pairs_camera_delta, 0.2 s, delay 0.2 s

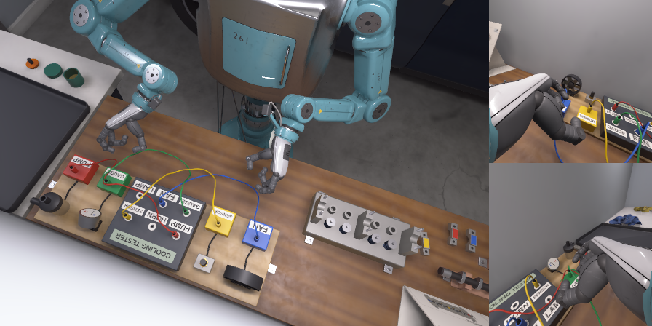R -322 -24 816, -2 95 30, -100 0 -7, 28, tips 16 17 106, 16 77 108, 7 44 75. L 17 43 816, -76 49 41, -35 -86 38, 28, tips 16 -17 107, 16 -77 108, 7 -43 74. Base. Camera 927, 4 -40 -92

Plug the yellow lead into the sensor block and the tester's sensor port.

done
